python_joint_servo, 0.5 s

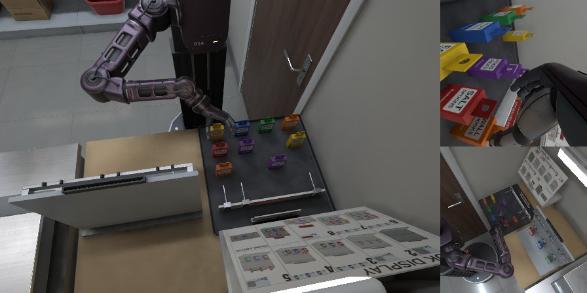R joints 73 46 -85 131 38 -52 -6, 464 -19 1017, 66 -3 -75, 4 100 0, 62, tips 12 2 105, 18 77 106, 3 77 106, -10 77 102, -23 79 90. Torso joints 713. Base. Camera 881 -136 1768, -44 13 -89, 21 98 4
arm.servo_j([1.266, 0.811, -1.479, 2.279, 0.663, -0.904, -0.104])
arm.gripper.move(0.062)
arm.move_thumb(0.012, 0.002, 0.105)
arm.move_index(0.018, 0.077, 0.106)
arm.move_middle(0.003, 0.077, 0.106)
arm.move_ring(-0.010, 0.077, 0.102)
arm.move_little(-0.023, 0.079, 0.090)
torso.move(0.713)
base.move(0.000, 0.000, 0.000)

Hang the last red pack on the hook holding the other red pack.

arm.servo_j([1.226, 0.803, -1.489, 2.261, 0.614, -0.886, -0.102])
arm.move_thumb(0.013, 0.001, 0.105)
arm.move_middle(0.004, 0.077, 0.105)
arm.move_ring(-0.010, 0.078, 0.102)
arm.move_little(-0.023, 0.079, 0.091)
